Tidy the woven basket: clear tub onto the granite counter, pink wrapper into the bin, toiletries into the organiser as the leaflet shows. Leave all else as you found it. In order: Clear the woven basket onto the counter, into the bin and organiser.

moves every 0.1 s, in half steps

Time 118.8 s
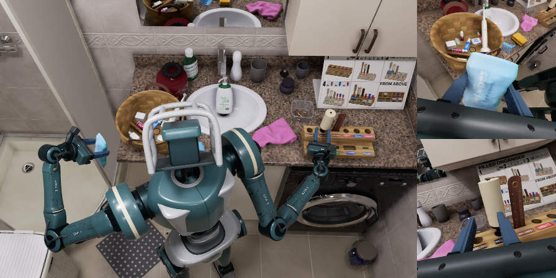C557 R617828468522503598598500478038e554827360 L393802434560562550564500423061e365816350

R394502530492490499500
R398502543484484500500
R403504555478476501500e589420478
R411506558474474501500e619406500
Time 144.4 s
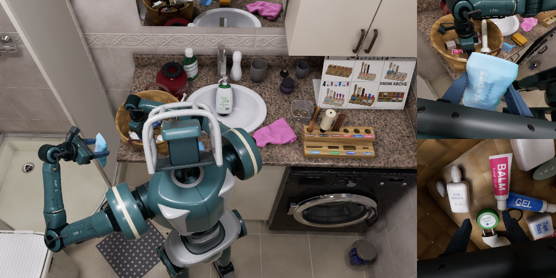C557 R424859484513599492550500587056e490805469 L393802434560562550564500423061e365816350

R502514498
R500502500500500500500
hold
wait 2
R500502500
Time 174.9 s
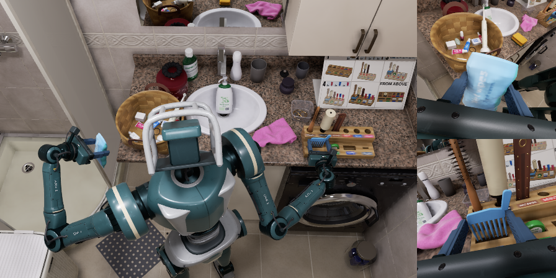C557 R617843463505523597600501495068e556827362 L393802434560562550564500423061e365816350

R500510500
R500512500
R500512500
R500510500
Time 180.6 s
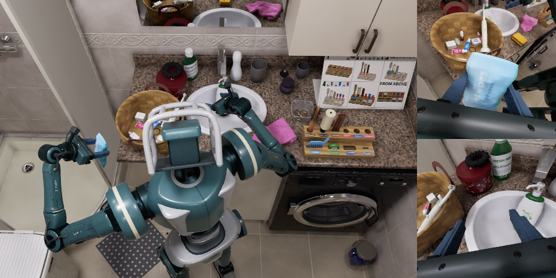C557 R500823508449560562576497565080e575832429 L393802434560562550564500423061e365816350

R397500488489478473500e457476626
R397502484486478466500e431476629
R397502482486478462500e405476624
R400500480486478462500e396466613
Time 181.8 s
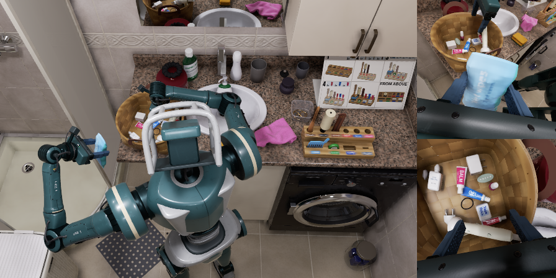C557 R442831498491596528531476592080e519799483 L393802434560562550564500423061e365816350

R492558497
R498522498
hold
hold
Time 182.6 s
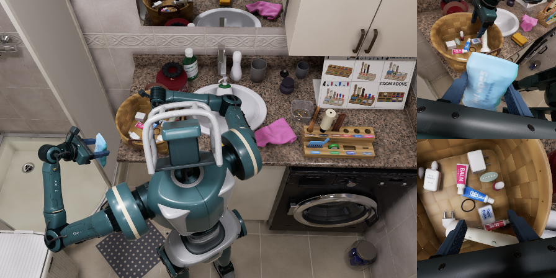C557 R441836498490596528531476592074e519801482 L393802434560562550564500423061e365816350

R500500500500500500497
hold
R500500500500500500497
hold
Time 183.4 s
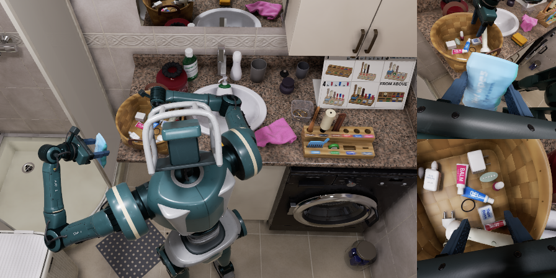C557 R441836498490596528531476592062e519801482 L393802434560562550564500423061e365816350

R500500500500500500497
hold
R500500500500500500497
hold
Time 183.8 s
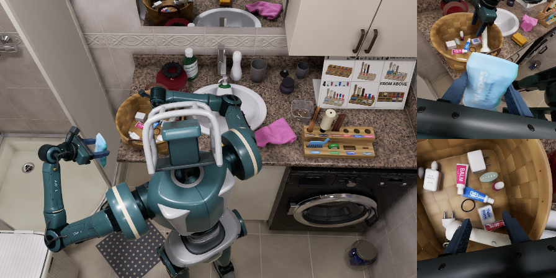C557 R441836498490596528531476592056e519801482 L393802434560562550564500423061e365816350

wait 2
R500502500496500498500
R499516506484500486500
R501532512469498470497
R501540512462498463500e432472496
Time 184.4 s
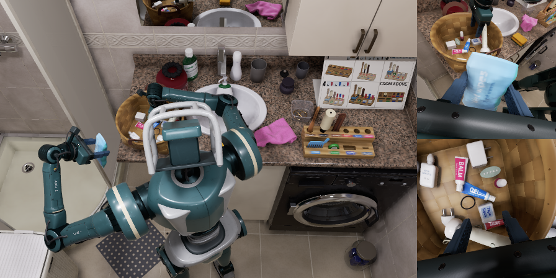C557 R441840499502599516528484595053e513800481 L394801434560562550564500423061e365816350

R501540510462500463500e426460493
R505542509471500472500e436468493
R507548505480500482500
R514560502491500491500
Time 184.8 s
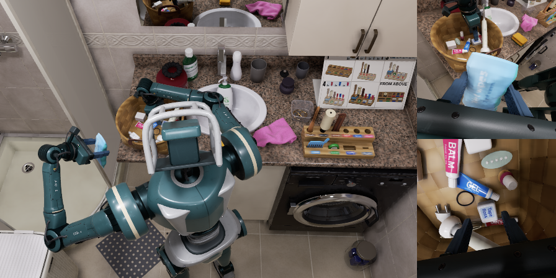C557 R442849501523597494526500597053e500795479 L393802434560562550564500423061e365816350

R516562498
R512540497
hold
R498500500500500500500
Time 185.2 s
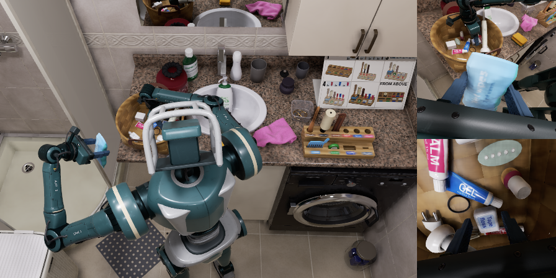C557 R445858500525597493526501597053e501798478 L393802434560562550564500423061e365816350

hold
R500500500
hold
R502504500
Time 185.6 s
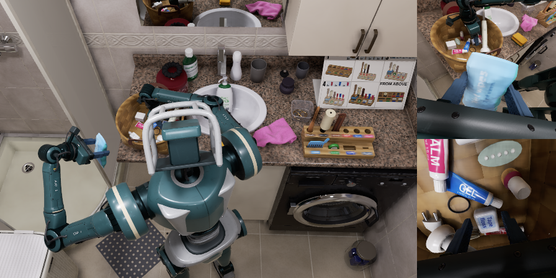C557 R445858500525597493526501597053e501798478 L393802434560562550564500423061e365816350

R502508500
R504512500
R504512498
R504510498
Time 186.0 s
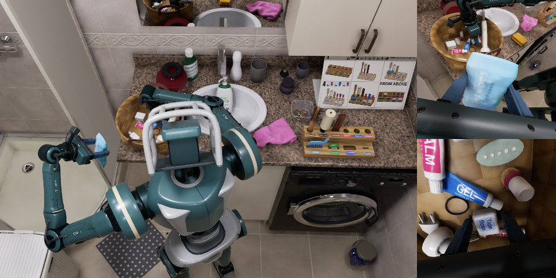C557 R445860500525597493526501597053e502799478 L393802434560562550564500423061e365816350

R502508498
R502506500
hold
hold
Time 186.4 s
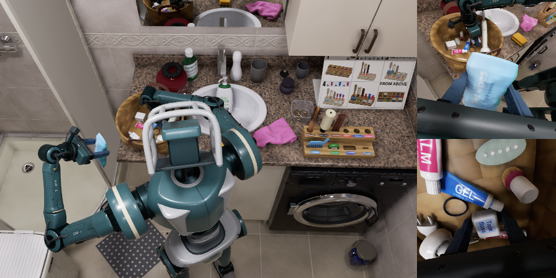C557 R446861500525597493526501597053e502800478 L393802434560562550564500423061e365816350

hold
R500500500500500500496
hold
hold
R500500498500500500496
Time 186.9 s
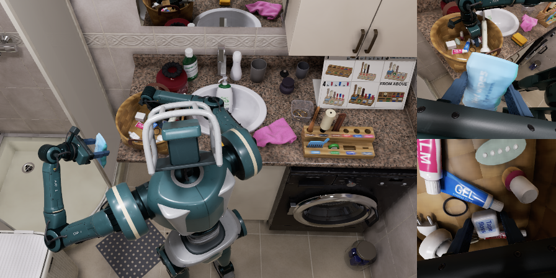C557 R446861500525597493526501597045e502800478 L393802434560562550564500423061e365816350

hold
R500500500500500500496
hold
R500500500500500500496
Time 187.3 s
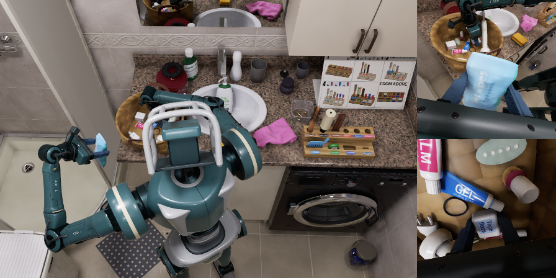C557 R446861500525597493526501597040e502800478 L393802434560562550564500423061e365816350

hold
R500500500
R496490502
R489472505500500500496
R483452506
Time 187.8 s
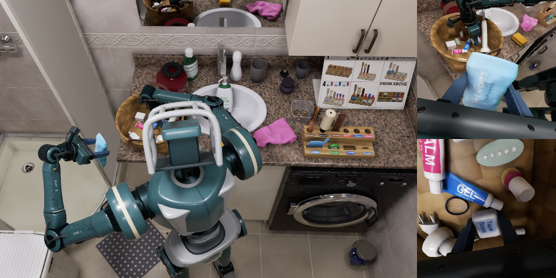C557 R445859501525597493526501597039e501799478 L393802434560562550564500423061e365816350

R477438505
R477424505
R485410504
R496402500e498436516
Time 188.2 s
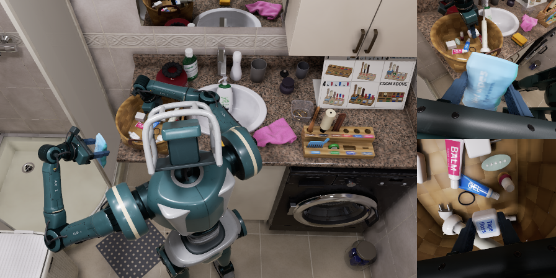C557 R440843502525597493526501597039e497790479 L393802434560562550564500423061e365816350

R504400496500500498500e510416517
R513410489504504504500e529420524
R525432479509512513500e567440528
R540458466511520523500e601458530 Le500498502
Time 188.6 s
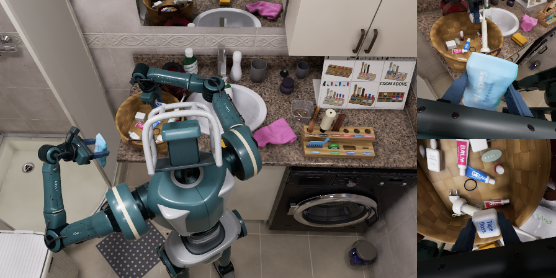C557 R443824499520598496530498595039e505775484 L393802434560562550564500423061e364817350

R550478455513526530500e622480524
R556490450516530534500e629500515
R558496448518532536500e631510503
R562502449514534534500
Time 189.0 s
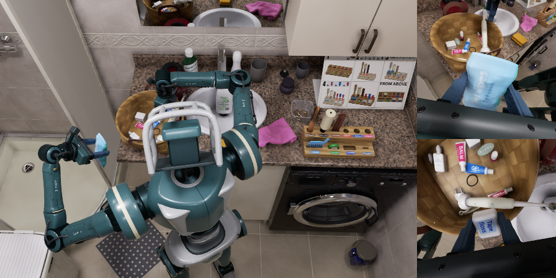C557 R454820490495600507550497587039e531772488 L393802434560562550564500423061e365816350

R566508453507536523500
R565516459499538510500
R567526463487540494500
R568534468478542483500
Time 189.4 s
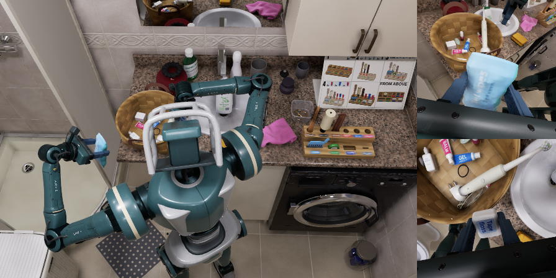C557 R468823480489599509572502569039e549775485 L393801434560562550564500423061e364817350

R568536472474544481500
R562542471476542481500
R552548472478536483500
R537554474480526486500
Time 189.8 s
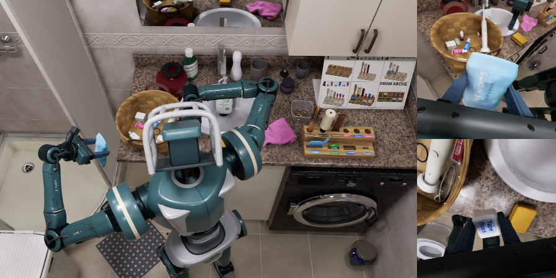C557 R482833474503600493590501544039e555779483 L393802434560562550564500423061e364817350

R523562478485514490500
R510568479489504495500
R504574480490500497500
R500574482490498497500
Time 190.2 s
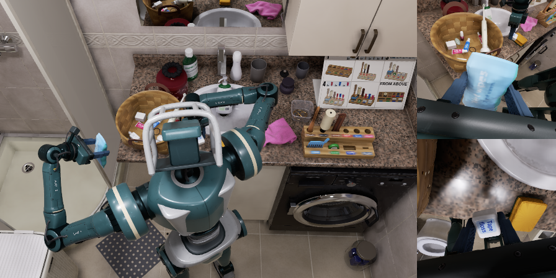C557 R485847470508598482592500539039e556786482 L393802434560562550564500423061e364817350

R500574482490500497500
R500564484492500497500
R501536490
hold
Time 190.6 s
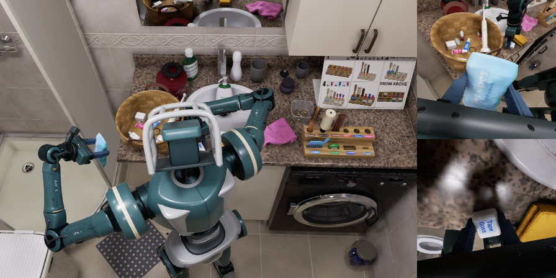C557 R485860466510597477592500539039e553792481 L393802434560562550564500423061e364817350

R500498500
hold
hold
hold
R500504500
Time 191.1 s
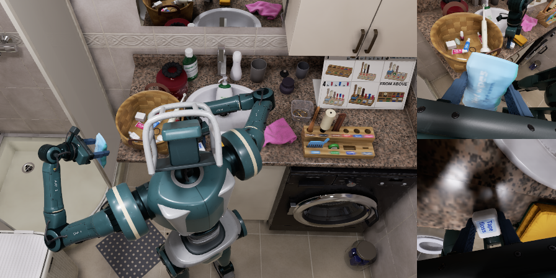C557 R485860466510597477592500539039e554792481 L393802434560562550564500423061e364817350

R500508500
R500512500498500500500
R500512502
R500512500
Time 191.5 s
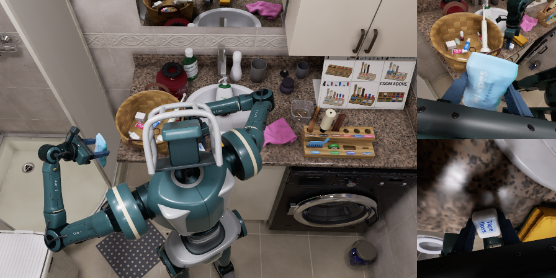C557 R485863467510597476592500539039e553793481 L393802434560562550564500423061e364817350

R500510500
R500500500
hold
hold
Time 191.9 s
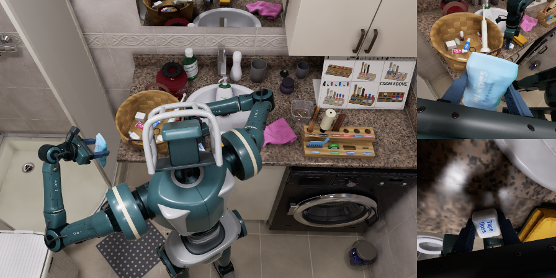C557 R485863467510597476592500539039e553793481 L393802434560562550564500423061e364817350

hold
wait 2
R500500500500500500529
hold
R500500498
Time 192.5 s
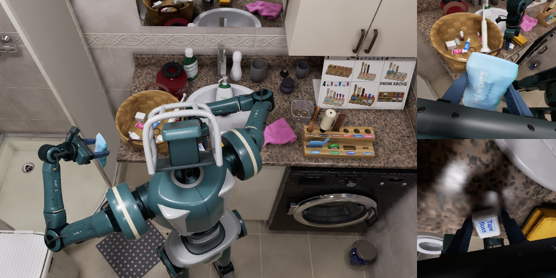C557 R485863467510597476592500539056e553793481 L393802434560562550564500423061e364817350

hold
R500500500
hold
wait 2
R500498500
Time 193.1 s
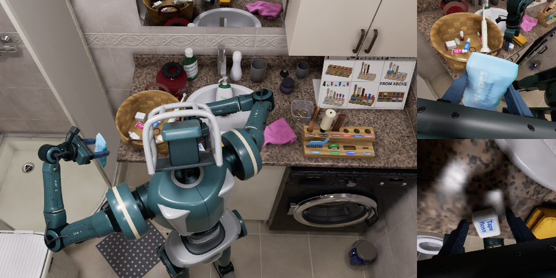C557 R485863467510597476592500539068e553793481 L393802434560562550564500423061e364817350

R500474500
R502442500
R502438500500514500500
R504460498500532500500
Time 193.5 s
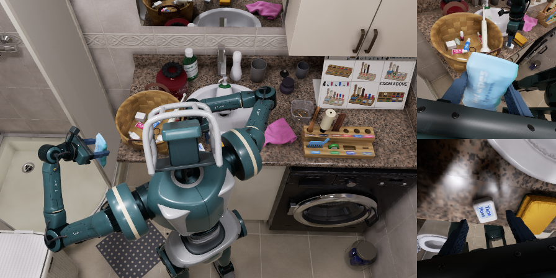C557 R486852467508597476595500532068e555789481 L393802434560562550564500423061e364817350

R504480500500544498500
R506492501500550498500
R506496501502552498500
R506496501502554498500
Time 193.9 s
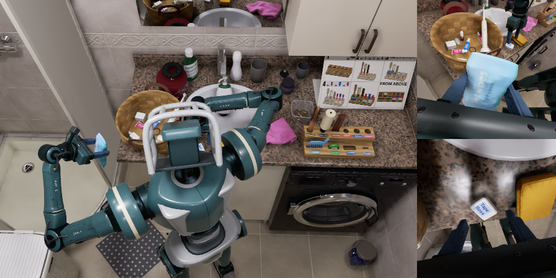C557 R487850467500597476600499495068e561788479 L393802434560562550564500423061e364817350

R506496501502554498500
R506498501502552500500
R506498503500552500500
R506496503500554498500
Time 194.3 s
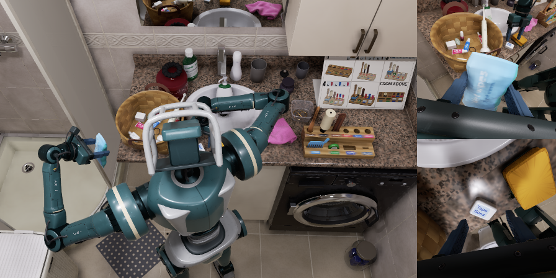C557 R488850467491597479590499456068e567787476 L393802434560562550564500423061e364817350

R506496503502554498500
R506496503502552498500
R508496503500552498500e521486488
R508498503500552500500
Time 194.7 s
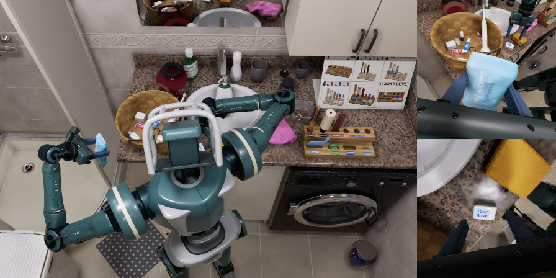C557 R490849468484598485566499425068e572786473 L393802434560562550564500423061e364817350

R508498503502554500500
R508496503502552498500
R506496503500538498500
hold
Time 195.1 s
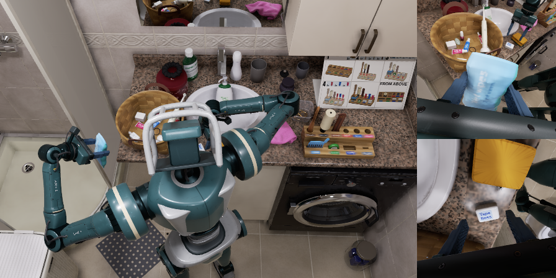C557 R491848468481598492539500408068e576784471 L393802434560562550564500423061e364817350

hold
R494528497
R491552495
R491552495
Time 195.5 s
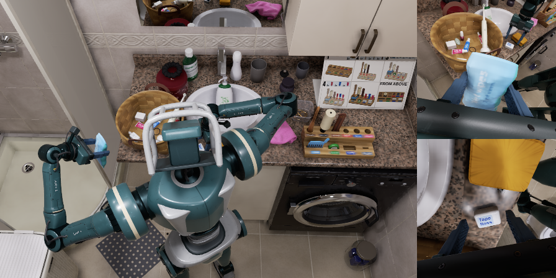C557 R490855468481598491539499408068e574787471 L393802434560562550564500423061e364817350

R492540497502500500500
R494532497
R496524500
R498514500
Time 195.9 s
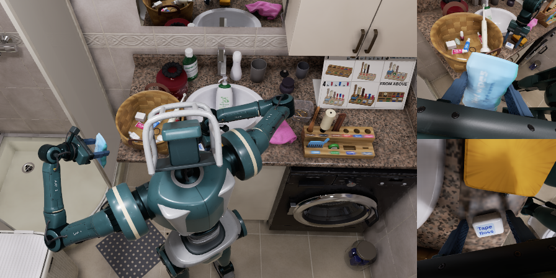C557 R489862467481598492539500408068e572790472 L393802434560562550564500423061e364816350

hold
hold
R500500500
R500500500500500500496
hold
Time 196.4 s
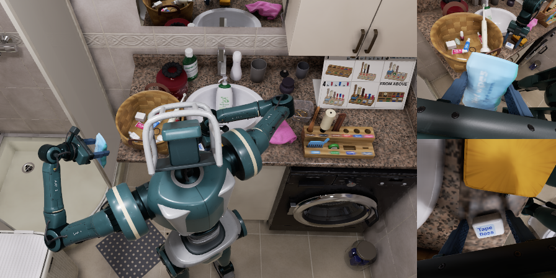C557 R488862467481598492539500408064e572791472 L393802434560562550564500423061e364817350

R500500500500500500496
hold
R500500500500500500496
hold
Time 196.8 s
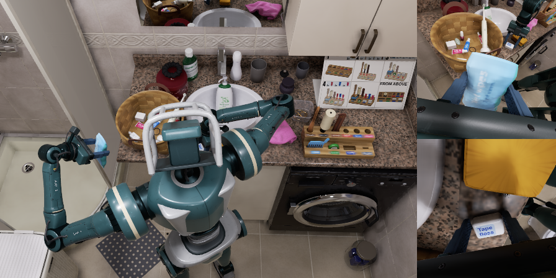C557 R488862467481598492539500408056e572791472 L393802434560562550564500423061e364817350

R500500500500500500496
hold
R500500500500500500496
hold
hold
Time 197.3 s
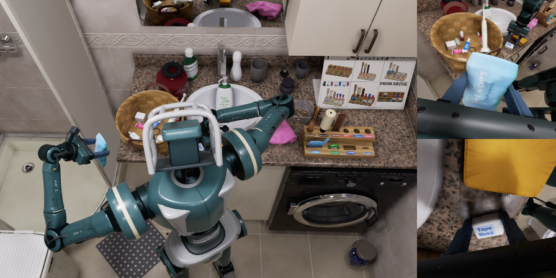C557 R488862467481598492539500408051e572791472 L393802434560562550564500423061e364817350

Re502508496
Re505524489
Re506534485
Re506536483
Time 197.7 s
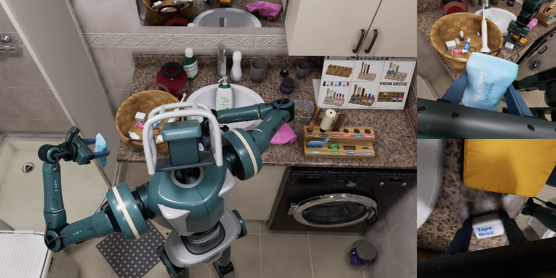C557 R488862467481598492539500408051e573795470 L393802434560562550564500423061e364817350

Re504536482
Re502538480
Re502538480
R500500502e501540478
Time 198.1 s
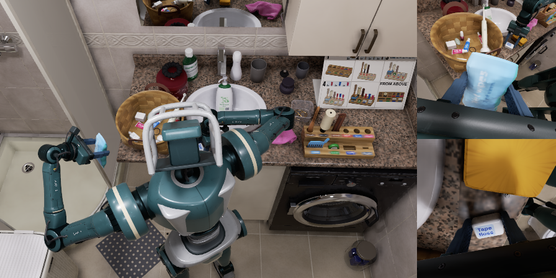C557 R488862467481598492539500408051e574803466 L393802434560562550564500423061e364816350

Re499544476
Re497544473
Re495546473
Re491548471
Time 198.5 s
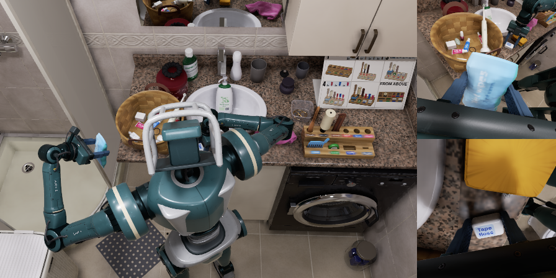C557 R488862467481598492539500408051e573812461 L393802434560562550564500423061e364816350

Re490550467
R500494500e487544470
R502466504e490514497
R501440508502496500500e494488519
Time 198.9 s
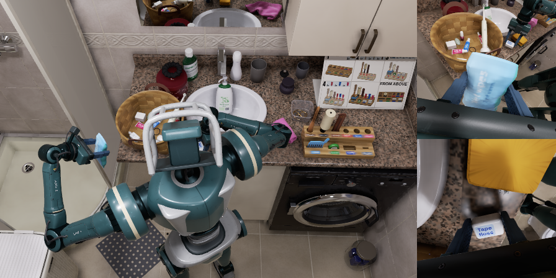C557 R489857468481598492539500408051e571820456 L393802434560562550564500423061e364817350

R502442516512486499500
R504460521521476496500
R503476527529468493500
R503486529535462494500
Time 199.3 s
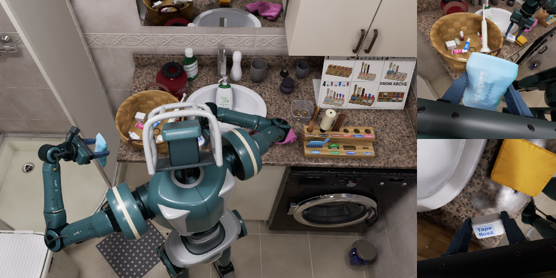C557 R489849473484599506557514419051e569816461 L393802434560562550564500423061e364817350

R502490530537460494500
R502488532535458494500
R500486534535458494500
R498486536537460496500
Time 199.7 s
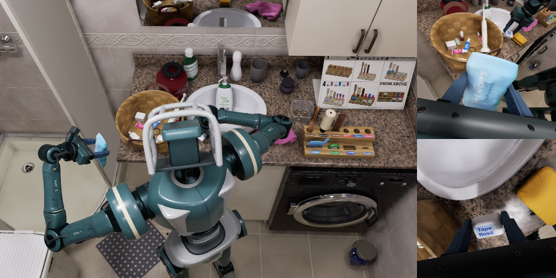C557 R489846480483595527579529446051e571812462 L393802434560562550564500423061e364817350

R498486536537460496500
R498486538537460494500
R496486538537460494500
R494484538535460494500
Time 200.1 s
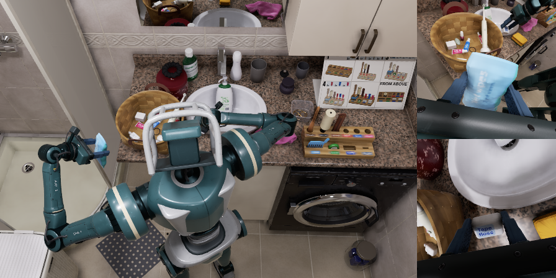C557 R488843488476586545592536482051e575807462 L393802434560562550564500423061e364817350

R496484536535460494500
R498484536537460496500
R500484530537460496500
R501484526535460494500
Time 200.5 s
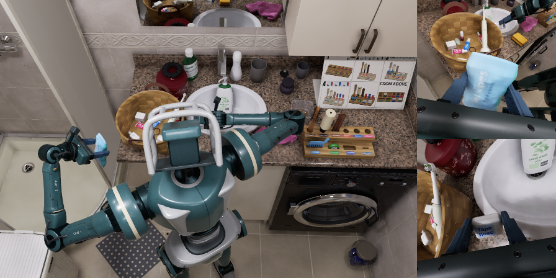C557 R488840495463573558593532520051e582800460 L393802434560562550564500423061e364817350

R501484522535460494500
R502484518535460496500
R503488510527468497500e529476473
R504490504520476498500e520510464
